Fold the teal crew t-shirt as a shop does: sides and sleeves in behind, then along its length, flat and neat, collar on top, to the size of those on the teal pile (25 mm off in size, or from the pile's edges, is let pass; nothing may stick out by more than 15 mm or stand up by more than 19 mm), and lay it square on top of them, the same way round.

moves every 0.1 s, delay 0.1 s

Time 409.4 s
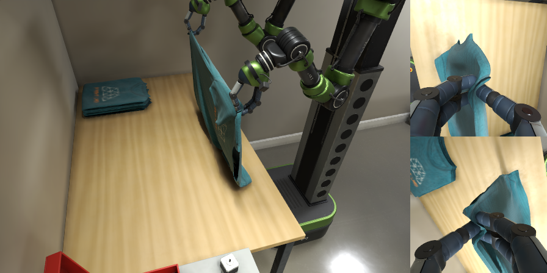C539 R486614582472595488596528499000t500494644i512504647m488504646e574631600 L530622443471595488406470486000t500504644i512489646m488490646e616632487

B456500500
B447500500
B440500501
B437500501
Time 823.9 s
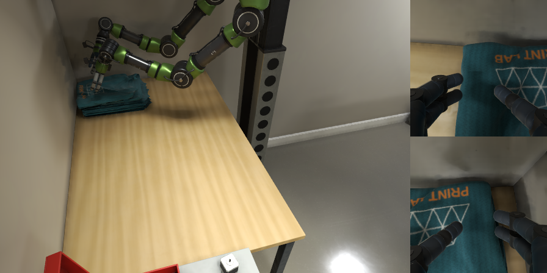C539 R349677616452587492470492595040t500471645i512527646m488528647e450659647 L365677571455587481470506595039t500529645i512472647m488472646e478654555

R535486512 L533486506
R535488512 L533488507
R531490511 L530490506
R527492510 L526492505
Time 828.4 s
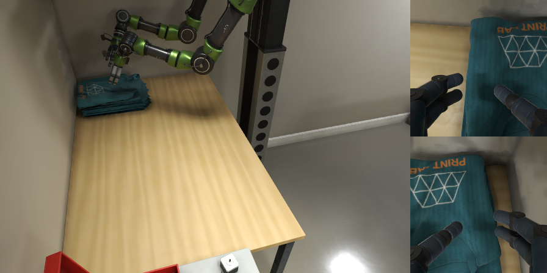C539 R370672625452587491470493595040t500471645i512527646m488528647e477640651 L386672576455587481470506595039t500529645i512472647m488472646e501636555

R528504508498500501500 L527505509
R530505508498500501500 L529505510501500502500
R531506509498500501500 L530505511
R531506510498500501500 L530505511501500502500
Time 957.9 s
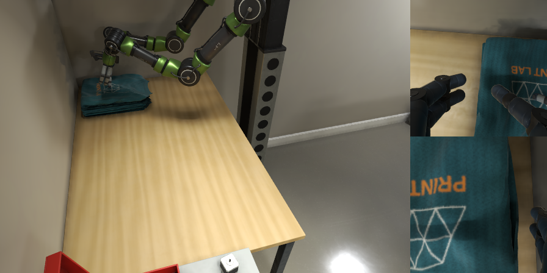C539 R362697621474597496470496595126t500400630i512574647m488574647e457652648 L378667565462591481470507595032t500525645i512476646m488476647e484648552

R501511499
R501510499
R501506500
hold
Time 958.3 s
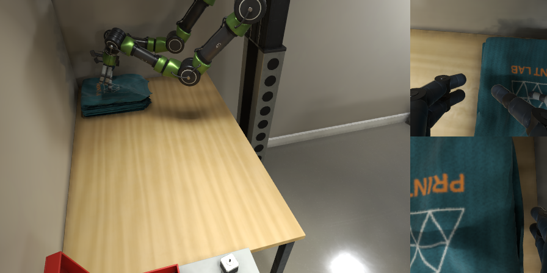C539 R362701621474597496470496595126t500400630i512574647m488574647e458652648 L378667565462591481470507595032t500525645i512476646m488476647e484648552

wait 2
Ri500496500m500495500
hold
Ri500496500m500495500
Ri500494500m500493500
Ri500493500m500492500
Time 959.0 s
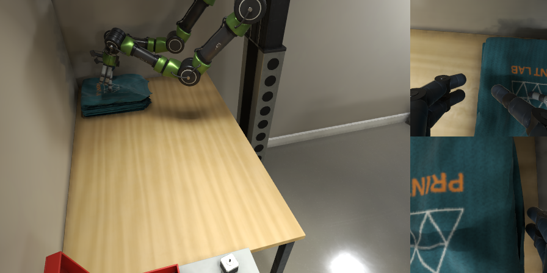C539 R362701621474597496470496595126t500400630i512569647m488568647e458652648 L378667565462591481470507595032t500525645i512476646m488476647e484648552

Ri500493500m500492500
Ri500492500m500492500
Ri500493500
hold
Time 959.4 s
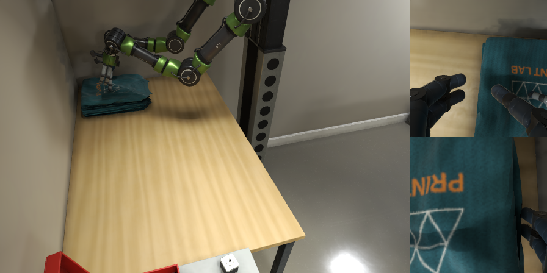C539 R362701621474597496470496595126t500400630i512558647m488557647e458652648 L378667565462591481470507595032t500525645i512476646m488476647e484648552

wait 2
Ri500510500m500509500
Ri500507501m500507501
Ri500507500m500507500
Ri500507500m500507500
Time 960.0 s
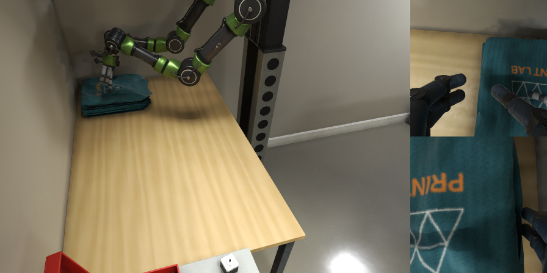C539 R362701621474597496470496595126t500400630i512564648m488563647e458652648 L378667565462591481470507595032t500525645i512476646m488476647e484648552

Ri500508499m500507499
Ri500508499m500507499
Ri500506499m500507499
Ri500504499m500506499
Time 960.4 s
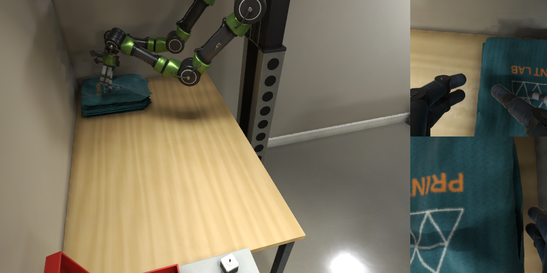C539 R362701621474597496470496595126t500400630i512572647m488570647e458652648 L378667565462591481470507595032t500525645i512476646m488476647e484648552

hold
hold
Ri500495500m500494501
Ri500493501m500492501
Ri500492501m500492501
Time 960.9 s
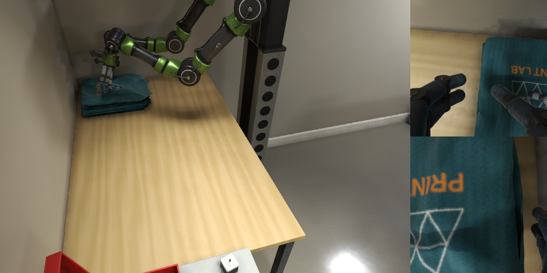C539 R362701621474597496470496595126t500400630i512573646m488572647e458652648 L378667565462591481470507595032t500525645i512476646m488476647e484648552

Ri500490501m500491501
Ri500490501m500491501
Ri500490500m500491500
Ri500491500m500491500
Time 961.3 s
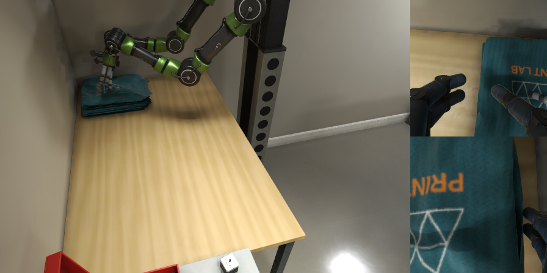C539 R362701621474597496470496595126t500400630i512561648m488561648e458652648 L378667565462591481470507595032t500525645i512476646m488476647e484648552

Ri500491499m500492499
Rm500494499
hold
hold
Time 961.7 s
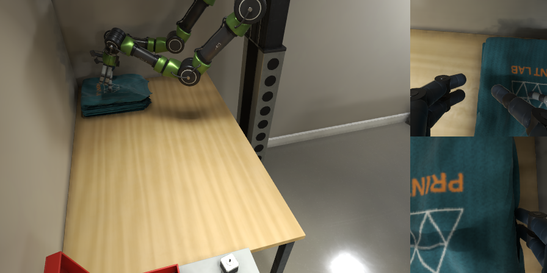C539 R362701621474597496470496595126t500400630i512551647m488552647e458652648 L378667565462591481470507595032t500525645i512476646m488476647e484648552

hold
Ri500511500m500511500
Ri500508501m500508501
Ri500507501m500507501
Ri500506501m500506501
Ri500507500m500507500
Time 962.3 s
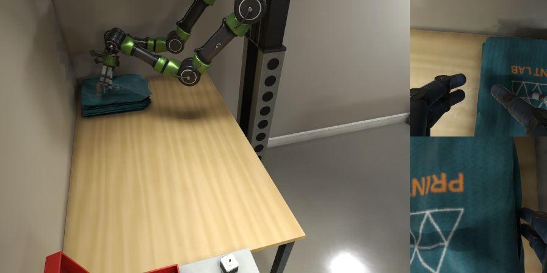C539 R362701621474597496470496595126t500400630i512561648m488561648e458652648 L378667565462591481470507595032t500525645i512476646m488476647e484648552

Ri500507500m500508500
Ri500508499m500508499
Ri500508499m500508499
Ri500508498m500507498
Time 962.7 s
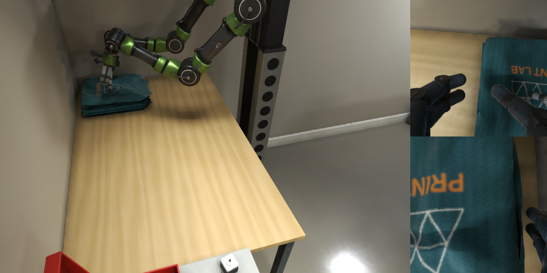C539 R362701621474597496470496595126t500400630i512570647m488571647e458652648 L378667565462591481470507595032t500525645i512476646m488476647e484648552

Ri500505499
hold
hold
R501493499
R501487498
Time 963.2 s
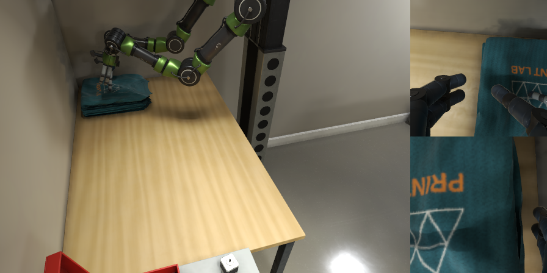C539 R362701621474597496470496595126t500400630i512576646m488576646e458652648 L378667565462591481470507595032t500525645i512476646m488476647e484648552

R501483498
R499483497500499500500
R491485496
R483488493
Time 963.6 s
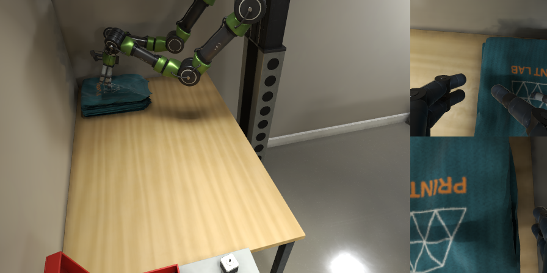C539 R362697621474596496470496595126t500400630i512576646m488576645e457652648 L378667565462591481470507595032t500525645i512476646m488476647e484648552

R477495492
R476502493
R483508495
R491509497
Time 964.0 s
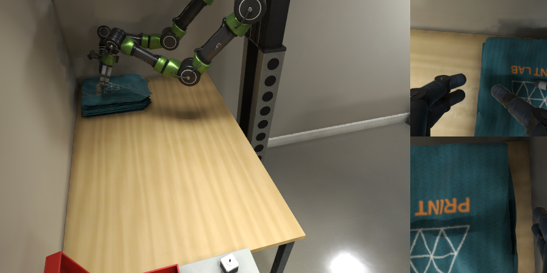C539 R354695618475597495470496595126t500400630i512576646m488576645e448645647 L378667565462591481470507595032t500525645i512476646m488476647e484648552

R498509498
R500509499
R501509499
R501508499
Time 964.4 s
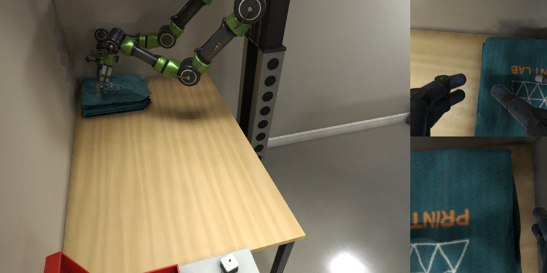C539 R352698618474597495470496595126t500400630i512576646m488576645e447644646 L378667565462591481470507595032t500525645i512476646m488476647e484648552

R501505500
R501502500
hold
hold
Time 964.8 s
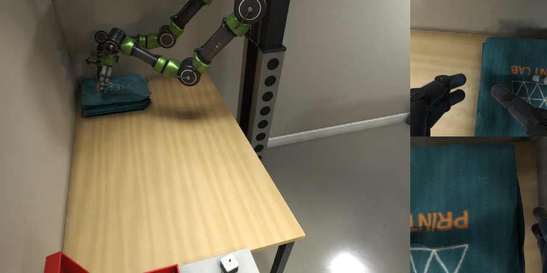C539 R352701618474597495470496595126t500400630i512576646m488576645e447644646 L378667565462591481470507595032t500525645i512476646m488476647e484648552

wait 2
Ri500496500m500494501
Ri500492501m500490502
Ri500492502m500490502
Ri500490501m500490501
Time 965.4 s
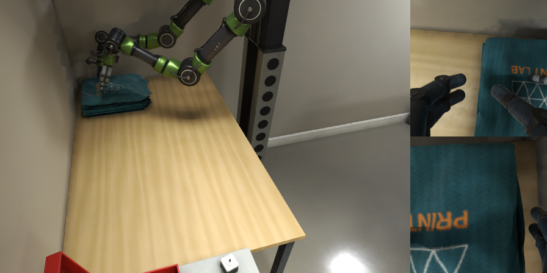C539 R352701618474597495470496595126t500400630i512570647m488569647e447644646 L378667565462591481470507595032t500525645i512476646m488476647e484648552

Ri500490501m500490501
Ri500491500m500491500
Ri500491500m500491500
Ri500491499m500492499
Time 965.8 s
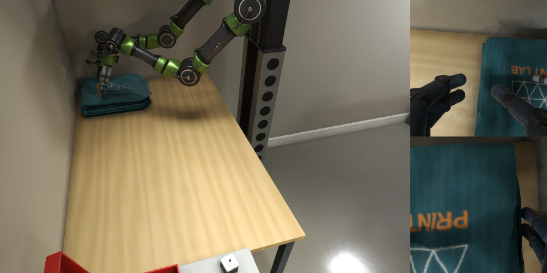C539 R352701618474597495470496595126t500400630i512560648m488559648e447644646 L378667565462591481470507595032t500525645i512476646m488476647e484648552

Ri500491499m500493499
hold
hold
hold
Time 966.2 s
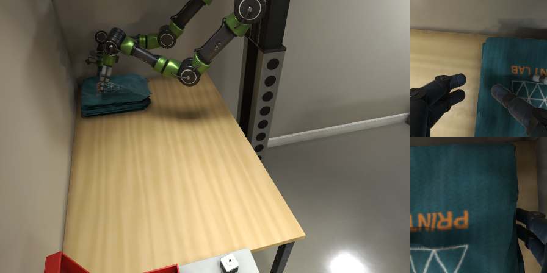C539 R352701618474597495470496595126t500400630i512550647m488550647e447644646 L378667565462591481470507595032t500525645i512476646m488476647e484648552

hold
Ri500510501m500510501
Ri500508501m500508501
Ri500508501m500508501
Ri500508500m500508500
Ri500508500m500508500
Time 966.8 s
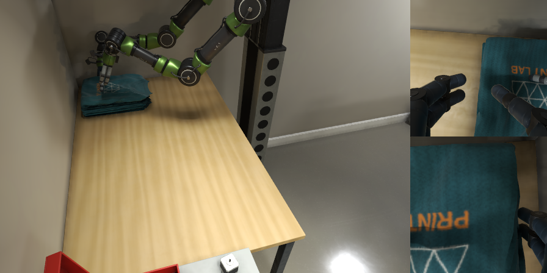C539 R352701618474597495470496595126t500400630i512558648m488558648e447644646 L378667565462591481470507595032t500525645i512476646m488476647e484648552

Ri500508499m500508499
Ri500508499m500508499
Ri500508499m500508499
Ri500507499m500507499
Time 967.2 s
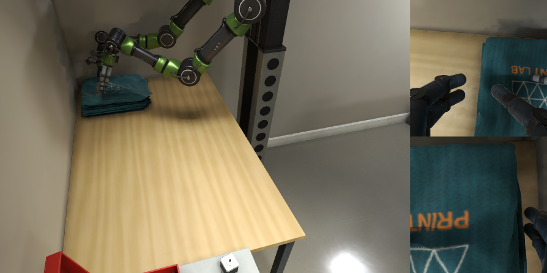C539 R352701618474597495470496595126t500400630i512569647m488569647e447644646 L378667565462591481470507595032t500525645i512476646m488476647e484648552

Ri500505499m500505499
Ri500503499
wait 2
R502494499
R502489499
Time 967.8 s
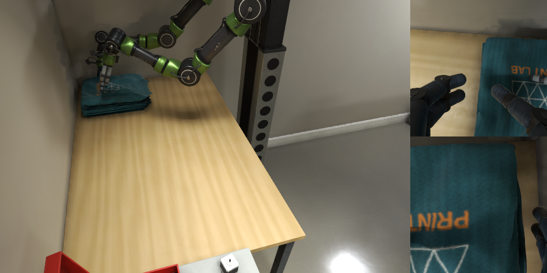C539 R352701618474597495470496595126t500400630i512576646m488576646e447644646 L378667565462591481470507595032t500525645i512476646m488476647e484648552

R502483499
R502479499
R502479499
R502483499
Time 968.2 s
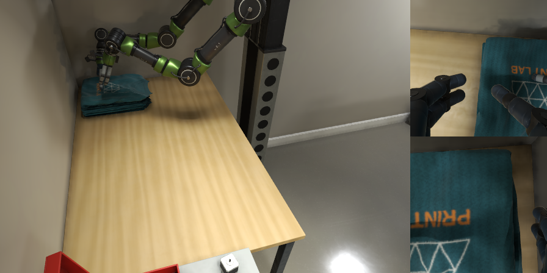C539 R352696618474597495470496595126t500400630i512576646m488576646e447644646 L378667565462591481470507595032t500525645i512476646m488476647e484648552

R502490499
R501495499
hold
hold
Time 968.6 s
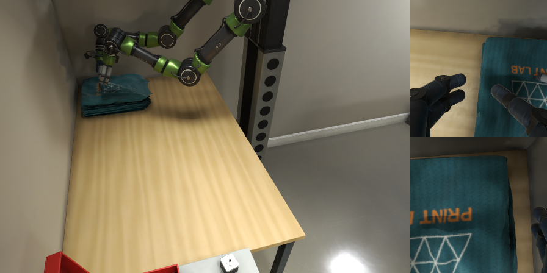C539 R352692618474597495470496595126t500400630i512576646m488576646e447644646 L378667565462591481470507595032t500525645i512476646m488476647e484648552

hold
R502496500500501501500t500522514i500498501m500498501 L502500501
R502494500t500525515 L503502502
R503488500500500502500t500521512 L505505505
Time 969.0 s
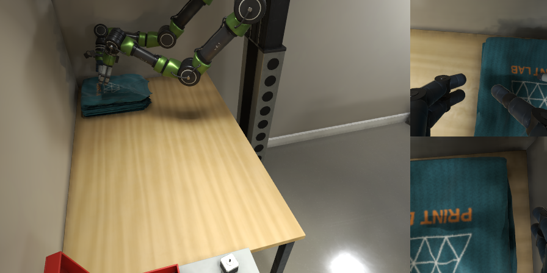C539 R352692618474596495470496595126t500410638i512575646m488575646e447644646 L378667565462591481470507595032t500525645i512476646m488476647e485648552

R504483500500500503500 L506507507501500500500
R505476500500500505500 L507511511501500499500
R505471500499500507500 L508514513501500499500
R505467500499500508500 L508517514501500499500
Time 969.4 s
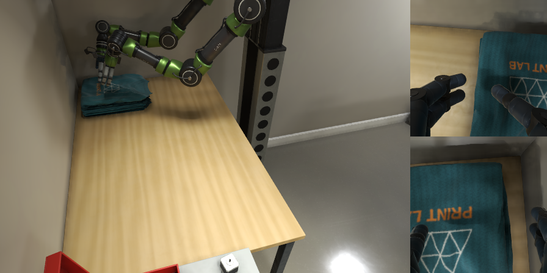C539 R353685618470595495470495595126t500425645i512574646m488574647e449646647 L379670568463591482470506595032t500525645i512476646m488476647e486649553

R506466500499499508500 L507519513502500499500
R506465500500499507500 L506521511
R506465499499500507500 L505521510
R506466499499500507500 L504521509
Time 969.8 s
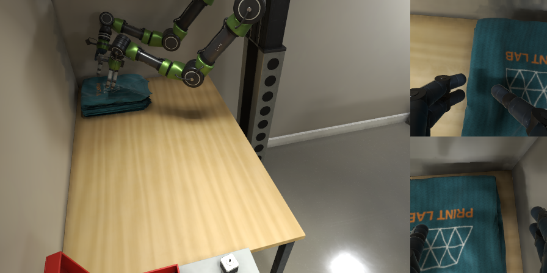C539 R354672618460591494470493595126t500425645i512574646m488574647e453649647 L382678573464592484470505595032t500525645i512476646m488476647e489651555

R505467499498500506500 L503521508
R504471500499499505500 L502519506
R504476500499499504500 L501516504
R503483499499500503500 L501511502
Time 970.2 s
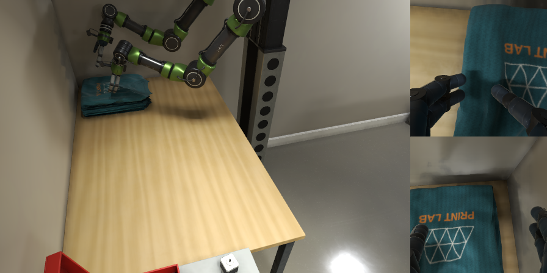C539 R355663618454589492470493595126t500425645i512574646m488574647e454649647 L382685576464592484470505595032t500525645i512476646m488476647e491652555

R503489499499500502500 L501507501
R502494499
R502497500500500501500
hold
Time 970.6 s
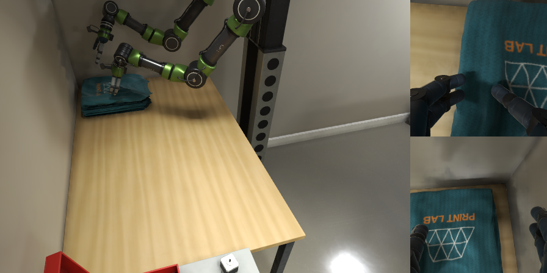C539 R356659618452587491470493595126t500425645i512574646m488574647e454649647 L382687576464592484470505595032t500525645i512476646m488476647e492653556

hold
R501499499
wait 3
R502499498 L502499499
hold
hold
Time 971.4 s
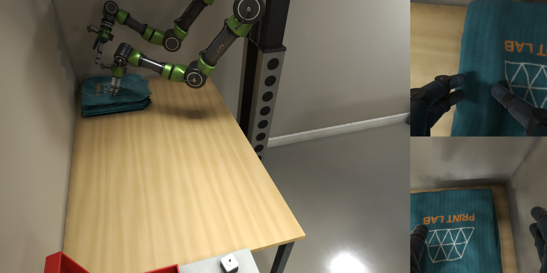C539 R356659618452587492471493595126t500425645i512574646m488574647e454649647 L382687576464592484470505595032t500525645i512476646m488476647e492653556

hold
L501510499
L501521499
L502527500
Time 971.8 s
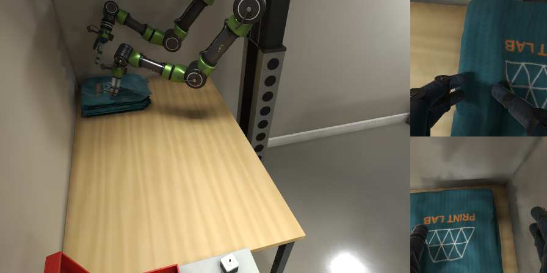C539 R356659618452587492471493595126t500425645i512574646m488574647e454649647 L382689576464592484470505595032t500525645i512476646m488476647e492653555

L501524500500500500500
L501519501
L501513501
L501507502
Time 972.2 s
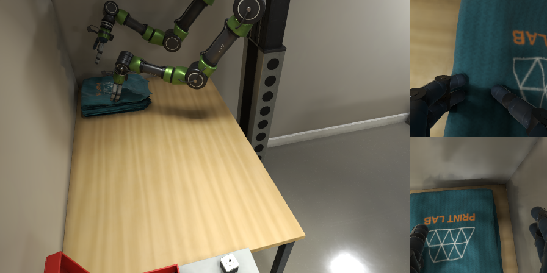C539 R356659618452587492471493595126t500425645i512574646m488574647e454649647 L382698576464592484470505595032t500525645i512476646m488475647e493653555

L501504503
L500503503t500502501
L500500503t500503501
L501491502t500504501m500501499
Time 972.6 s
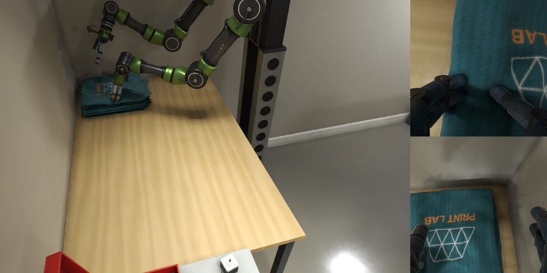C539 R356659617452587492471493595126t500425645i512574646m488574647e454649647 L381698577464592484470505595031t500523645i512476646m488474647e492653556

L501480501m500502499
L501471500t500504501
L500468499t500501500
L493477495t500499500
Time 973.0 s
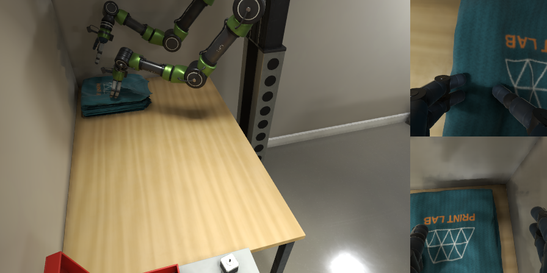C539 R356659618452587492471493595126t500425645i512574646m488574647e454649647 L381690578464592484470505595034t500527646i512476646m488476646e491652556

L484487491m500500501
L478496488500500501500
L477500487
L484505491
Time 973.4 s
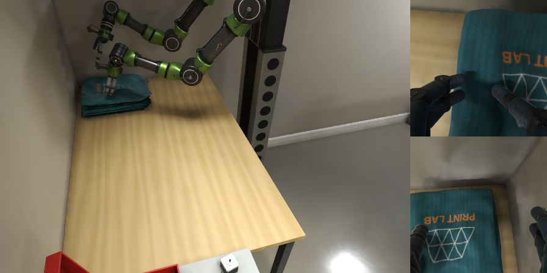C539 R356659618452587492471493595126t500425645i512574646m488574647e454649647 L374688574464592484470505595033t500526646i512476646m488476647e485648555

L493511495
L500519499
L502524500
L502524500
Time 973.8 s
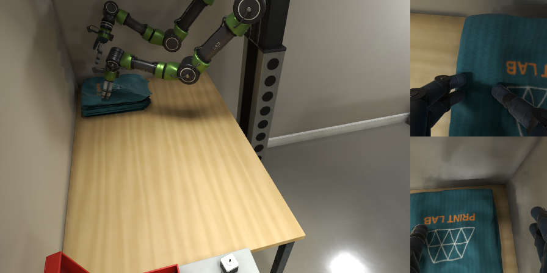C539 R356659618452587492471493595126t500425645i512574646m488574647e454649647 L372692573463592484470505595033t500526646i512476646m488476647e484647555

L501520500
L501512501
L500505503
L501502504
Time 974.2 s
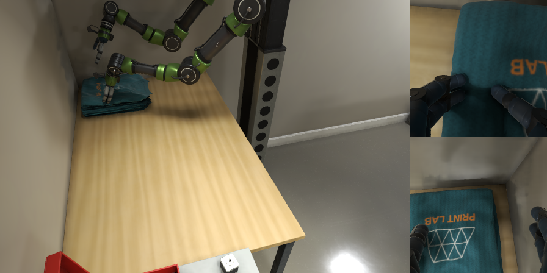C539 R356659618452587492471493595126t500425645i512574646m488574647e454649647 L372698573463591484470505595032t500525645i512476646m488476647e484647555

L501500504m500500499
L501491502
L501480501t500503500
L501470500t500503501
